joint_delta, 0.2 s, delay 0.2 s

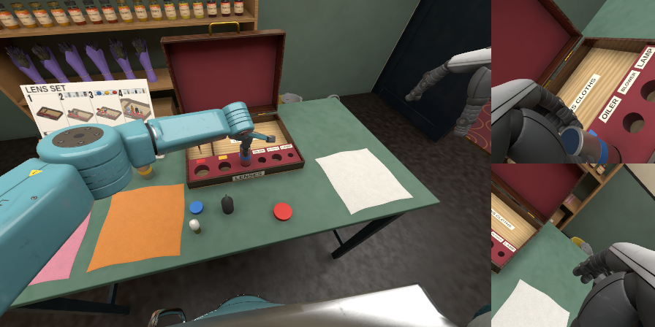R joints 12 80 29 123 -98 94 -152, 381 -420 371, 0 0 -100, 100 0 0, 96, tips 15 -12 123, 21 106 124, 4 106 125. L joints 83 -3 -97 60 -131 60 -114, 580 -78 118, 0 0 -100, -98 21 0, 30, tips 15 -23 124, 21 -68 125, 4 -69 125. Torso joints 373. Base. Head -8 50. Camera 123 -11 585, 64 -9 -77, -14 -99 0

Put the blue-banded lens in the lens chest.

L491497495489495487497485t502478494i499514496m501508498
